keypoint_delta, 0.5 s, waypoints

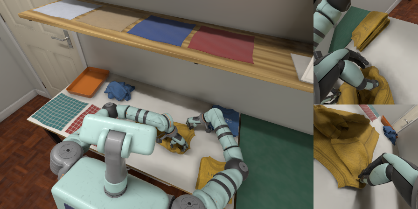R 251 827 568, -1 100 0, -89 -1 46, 0, tips 10 34 105, 17 36 103, 3 44 104. L 153 792 412, -1 100 0, -95 -1 30, 44, tips 14 -11 104, 18 -68 105, 3 -68 105. Base. Camera 1641, 4 74 67, 100 -5 0

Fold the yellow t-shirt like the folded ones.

R500502500500500500500500500t509540474i498479486m501487493 L485483508492500476507500522t499500500i500500500m500499500 B500500500
